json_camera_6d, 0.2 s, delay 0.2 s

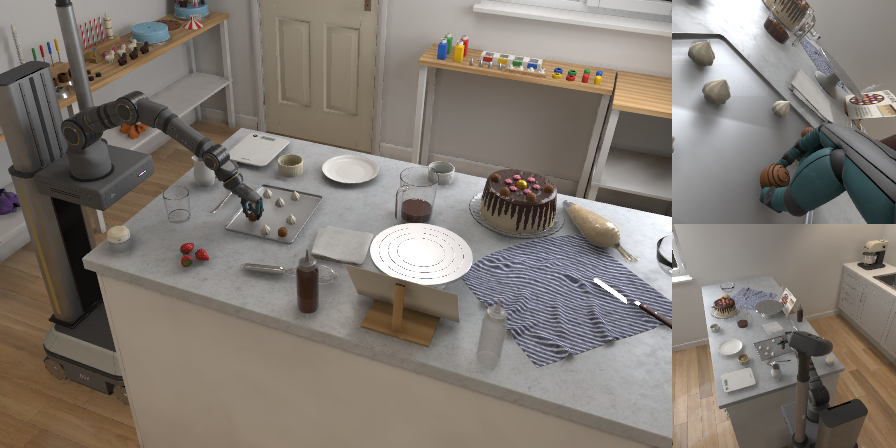R -258 -26 2035, -1 82 57, 91 24 -33, 13, tips 13 21 105, 13 56 105, 5 36 56. Base. Camera 1162, 1 -82 -57
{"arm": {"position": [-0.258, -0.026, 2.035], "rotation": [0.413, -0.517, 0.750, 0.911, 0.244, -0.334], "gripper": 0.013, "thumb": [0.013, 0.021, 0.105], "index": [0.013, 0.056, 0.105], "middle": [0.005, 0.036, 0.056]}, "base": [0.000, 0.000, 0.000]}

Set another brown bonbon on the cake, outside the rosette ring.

{"arm": {"position": [-0.264, -0.108, 2.006], "rotation": [0.365, -0.528, 0.766, 0.931, 0.217, -0.294], "gripper": 0.000, "thumb": [0.014, 0.027, 0.104], "index": [0.014, 0.049, 0.104], "middle": [0.005, 0.037, 0.055]}, "base": [0.000, 0.000, 0.000]}
